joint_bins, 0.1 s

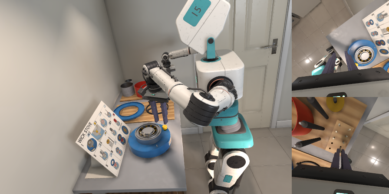R joints 109 89 -117 86 -89 83 -113, 369 -588 103, 0 0 -100, -94 -33 0, 7. L joints 138 64 -110 123 120 -99 -55, 330 270 307, -1 -1 -100, 92 -38 0, 37. Torso joints 397. Base. Camera 182 1012 829, 23 -86 -45, -97 -17 -18

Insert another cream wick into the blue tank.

131 128 134 140 128 137 144 12 128 128 128 128 128 128 128 73 128 128 128 128
